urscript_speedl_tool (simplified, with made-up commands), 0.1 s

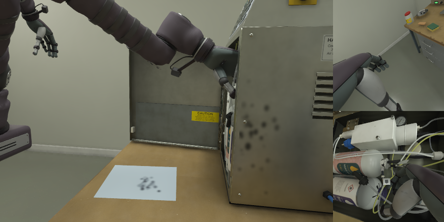R 201 68 580, 44 71 -55, 80 -3 60, 25, tips 14 14 140, 13 73 141, 7 35 80, -9 32 70, -22 32 63. L -540 -61 1090, 0 100 0, -15 0 -99, 114, tips 15 24 137, 21 -109 141, 4 -109 141, -13 -110 136, -28 -111 118. Camera 309, 0 17 99, 100 -2 0

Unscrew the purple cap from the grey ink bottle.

right: speedl(in_tool([0.000, 0.000, 0.000, 0.00, 0.00, 0.00]), a=5)
right: rq_move(183)
right: set_thumb([0.000, 0.000, 0.000])
right: set_index([0.011, -0.022, 0.001])
right: set_middle([0.000, 0.000, 0.000])
right: set_ring([0.000, 0.000, 0.000])
right: set_little([0.000, 0.000, 0.000])
left: speedl(in_tool([0.001, 0.000, 0.000, 0.00, 0.00, 0.00]), a=5)
left: rq_move(0)
left: set_thumb([0.000, 0.000, 0.000])
left: set_index([0.000, 0.000, 0.000])
left: set_middle([0.000, 0.000, 0.000])
left: set_ring([0.000, 0.000, 0.000])
left: set_little([0.000, 0.000, 0.000])
